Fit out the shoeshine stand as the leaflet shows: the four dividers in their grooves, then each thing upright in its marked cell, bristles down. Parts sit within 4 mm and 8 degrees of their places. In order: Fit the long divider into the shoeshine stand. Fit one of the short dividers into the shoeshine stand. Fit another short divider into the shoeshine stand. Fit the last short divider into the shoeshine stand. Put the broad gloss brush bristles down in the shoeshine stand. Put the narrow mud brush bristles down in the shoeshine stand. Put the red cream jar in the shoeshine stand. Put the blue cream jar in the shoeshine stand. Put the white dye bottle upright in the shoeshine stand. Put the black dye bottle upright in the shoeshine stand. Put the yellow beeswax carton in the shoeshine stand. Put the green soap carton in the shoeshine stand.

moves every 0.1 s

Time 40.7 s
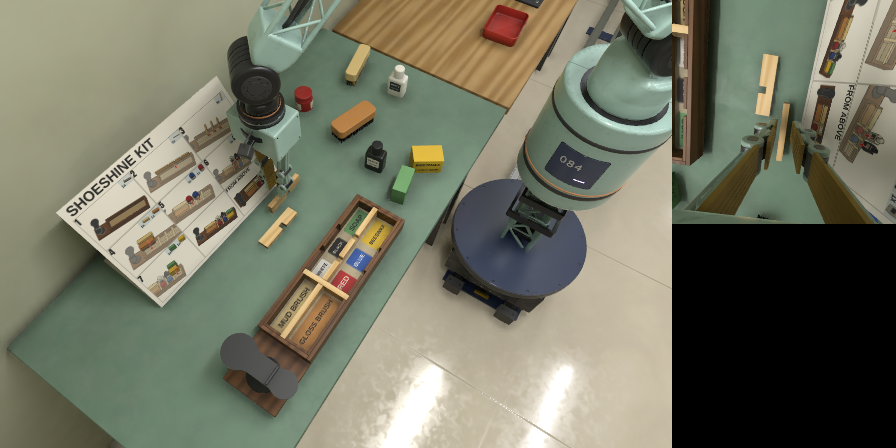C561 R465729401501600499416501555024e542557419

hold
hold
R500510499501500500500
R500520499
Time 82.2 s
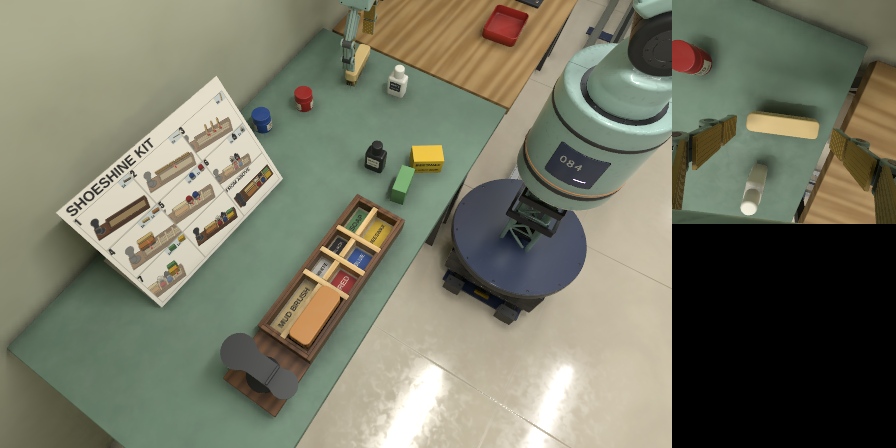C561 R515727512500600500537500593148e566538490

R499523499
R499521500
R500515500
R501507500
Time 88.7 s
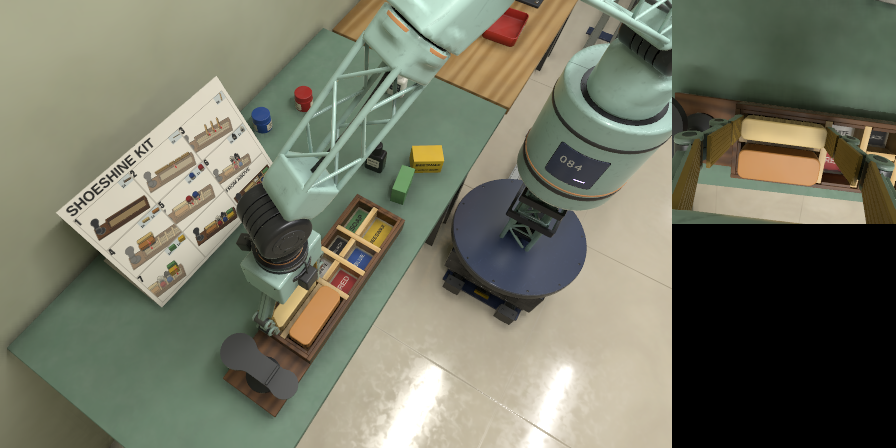C561 R477732331500600500555500583129e551568376

hold
R500501500
R500497501
R500487501
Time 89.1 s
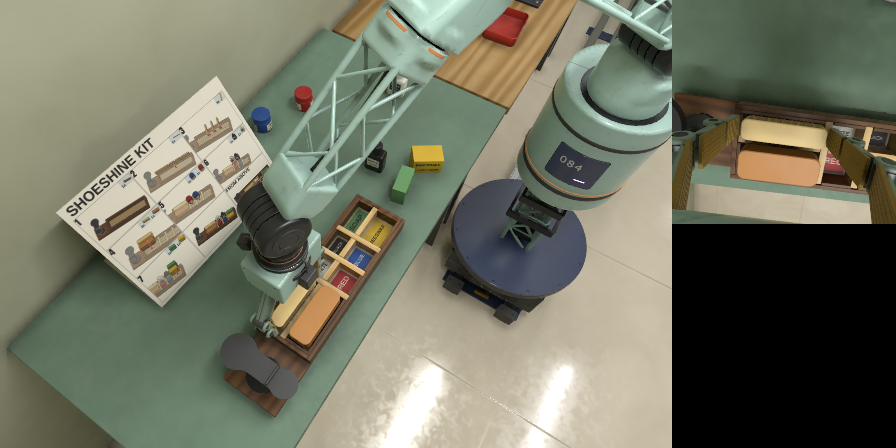C561 R477733332500600500555500583140e551568376

R500476505
R500471520500503500500
R500474536500505500500
R500479546500506499500
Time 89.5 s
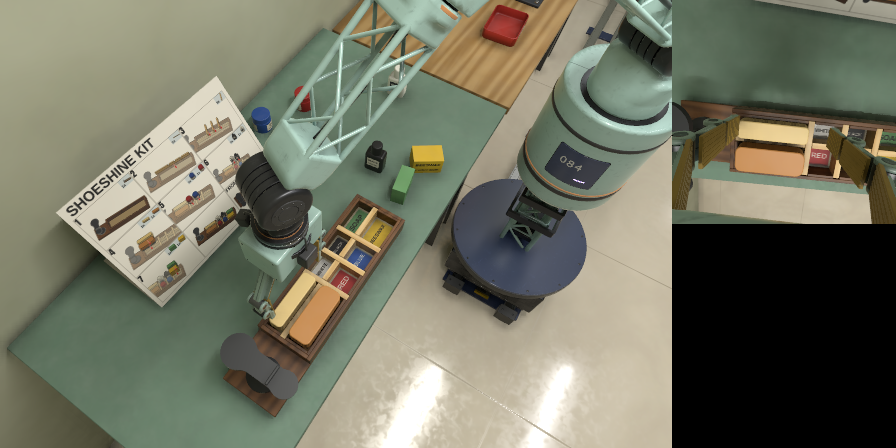C561 R477722340499600500558501581140e555559383

R501484550500507499500
R500489552501508499500
R501490552501507499500
R500492552501507499500
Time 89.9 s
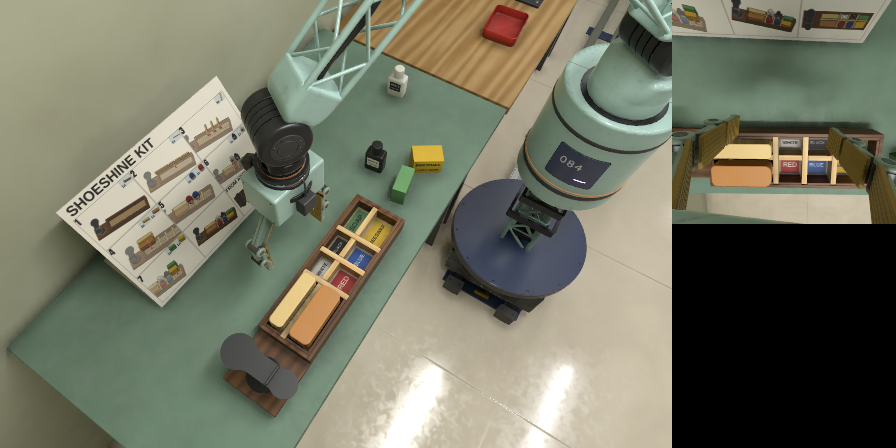C561 R477716362499600499567502574140e556550398

R500494553502507499500
R501495553502507499500
R501495553502507499500
R500496553501507499500
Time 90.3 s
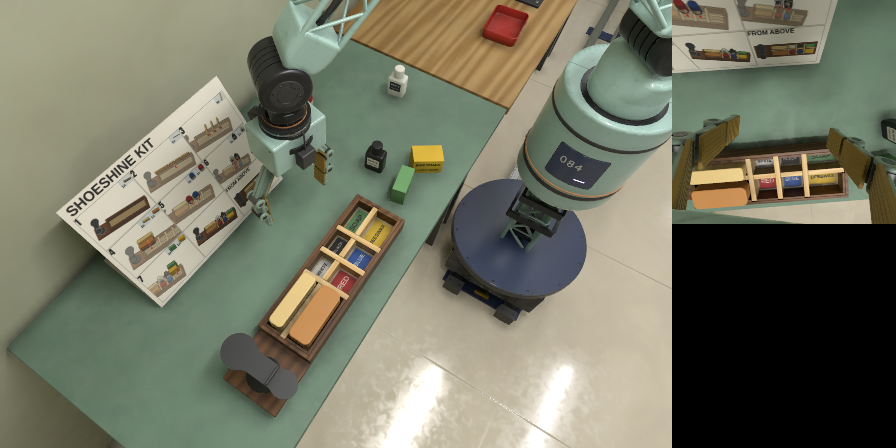C561 R477714382499600499574502568140e556544411

R500497553501507499500
R500497553502507499500
R501499553502508499500
R501500553502508499500
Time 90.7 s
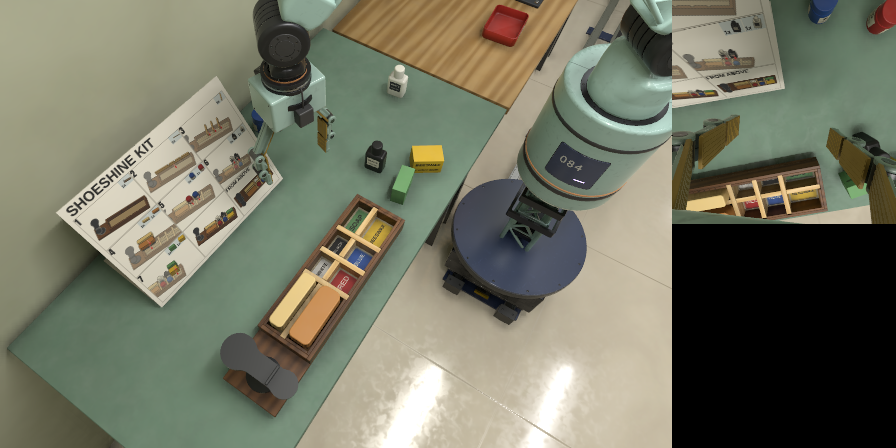C561 R477712405499600499580501559140e556541425

R501500553502507500500
R500500552502507500500
R500500553501507500500
R500502553501507499500
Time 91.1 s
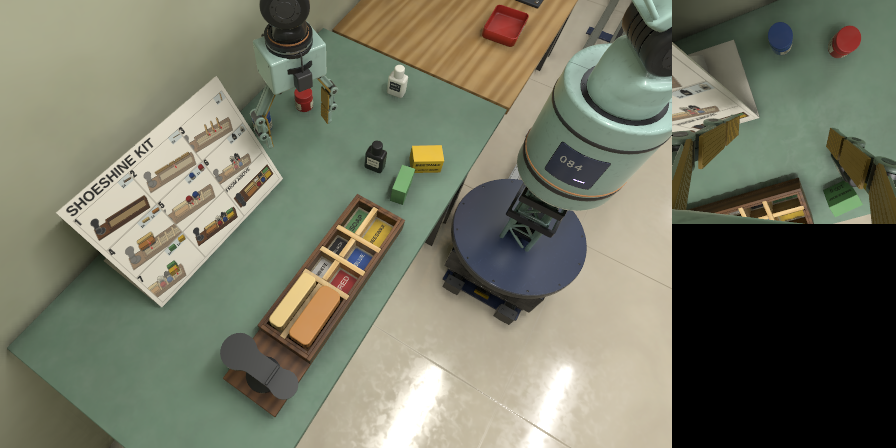C561 R477712431499600499587501549140e556540438

R501502553502507499500
R500504552502507500500
R501505553502507500500
R501507553502507500500
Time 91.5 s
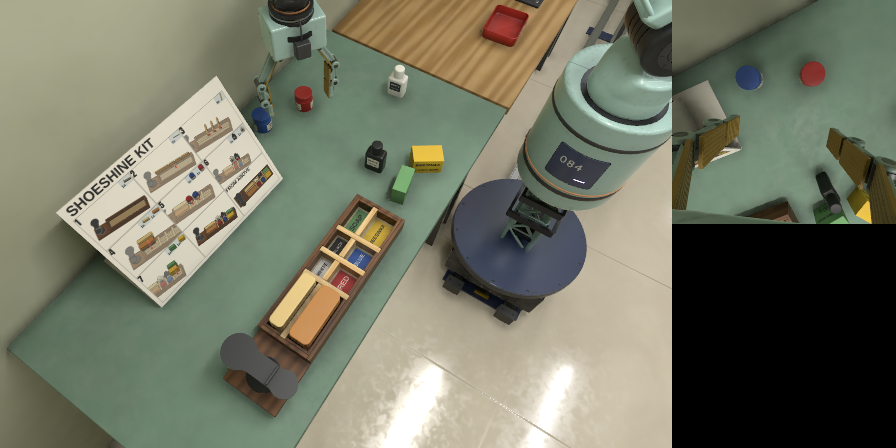C561 R477714454500600499592501539140e555540452

R500508551502507500500
R501510547502507500500
R501513540501506500500
R500515528
